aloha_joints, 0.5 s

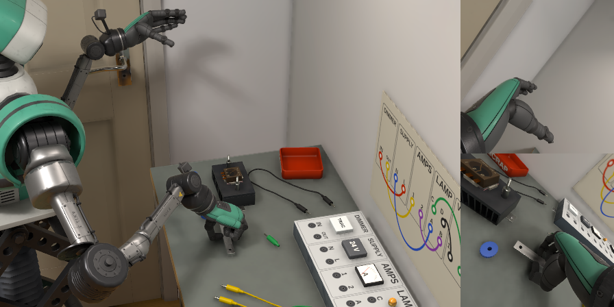R joints -5 60 -10 126 24 -72 58, 420 -319 -1, -2 0 -100, 95 -31 -1, 7, tips 18 31 107, 18 61 108, 6 45 62, -10 43 56, -22 42 51. L joints 14 -10 -8 138 -2 -52 67, 522 112 362, 74 -67 -8, -66 -70 -27, 96, tips 15 12 123, 21 -106 124, 4 -106 125, -13 -107 122, -28 -104 102. Torso joints 283. Camera -300 -1541 1242, 42 70 -57, 86 -51 0
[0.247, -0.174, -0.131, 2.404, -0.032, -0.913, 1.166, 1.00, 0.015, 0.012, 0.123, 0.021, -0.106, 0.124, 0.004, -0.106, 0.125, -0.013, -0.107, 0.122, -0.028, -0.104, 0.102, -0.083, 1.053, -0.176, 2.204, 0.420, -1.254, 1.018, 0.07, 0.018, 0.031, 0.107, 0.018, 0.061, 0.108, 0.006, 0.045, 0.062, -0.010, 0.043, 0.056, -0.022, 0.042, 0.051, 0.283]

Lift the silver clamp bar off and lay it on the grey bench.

[0.247, -0.174, -0.131, 2.403, -0.032, -0.912, 1.166, 1.00, 0.015, 0.012, 0.123, 0.021, -0.106, 0.124, 0.004, -0.106, 0.125, -0.013, -0.107, 0.122, -0.028, -0.104, 0.102, -0.083, 1.046, -0.184, 2.195, 0.409, -1.246, 1.018, 0.00, 0.019, 0.040, 0.102, 0.020, 0.050, 0.102, 0.006, 0.044, 0.063, -0.010, 0.043, 0.056, -0.022, 0.042, 0.051, 0.283]
